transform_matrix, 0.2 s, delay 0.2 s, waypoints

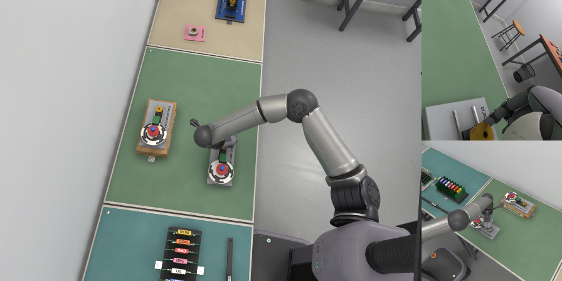R 430 -339 889, 0 0 -100, -80 -59 0, 11, tips 11 22 104, 13 54 105, 6 37 54, -8 34 49. Base. Camera 475 132 1894, 1 -43 -90, -98 -20 9
matrix: 0.594 -0.804 0.000 0.430 -0.804 -0.594 -0.001 -0.339 0.001 0.000 -1.000 0.889; gripper: 0.011; thumb: 0.011 0.022 0.104; index: 0.013 0.054 0.105; middle: 0.006 0.037 0.054; ring: -0.008 0.034 0.049
base: 0.000 0.000 0.000

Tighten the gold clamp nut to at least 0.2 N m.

matrix: -0.404 -0.915 -0.002 0.431 -0.915 0.404 0.000 -0.337 0.000 0.002 -1.000 0.889; gripper: 0.000; thumb: 0.016 0.043 0.097; index: 0.015 0.036 0.099; middle: 0.006 0.038 0.053
